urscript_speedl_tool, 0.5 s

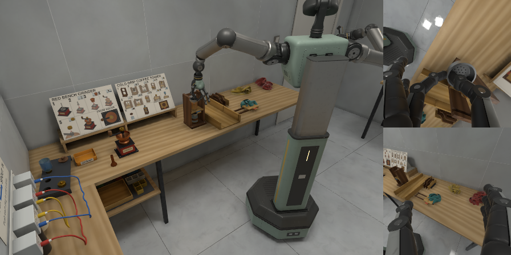R 1011 428 1913, -82 35 46, 47 -6 88, 126, tips 0 -75 145, 23 74 147, 0 74 147, -23 74 147. L 18 689 1507, -6 100 3, -88 -7 46, 0, tips 0 10 144, 23 -78 145, 0 -6 146, -23 -81 144. Base. Camera 997, -2 52 85, 100 3 0

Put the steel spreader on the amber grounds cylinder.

speedl(in_tool([-0.001, 0.002, -0.001, 0.00, 0.00, 0.00]), a=5) # right
rq_move(0) # right
set_thumb([0.000, 0.000, 0.000]) # right
set_index([0.000, 0.000, 0.000]) # right
set_middle([0.000, 0.000, 0.000]) # right
set_ring([0.000, 0.000, 0.000]) # right
speedl(in_tool([-0.075, -0.005, 0.051, 0.00, -0.02, 0.38]), a=5) # left
rq_move(255) # left
set_thumb([0.000, 0.000, 0.000]) # left
set_index([0.000, 0.000, 0.000]) # left
set_middle([0.000, 0.000, 0.000]) # left
set_ring([0.000, 0.000, 0.000]) # left
set_base([0.000, 0.000, 0.000])
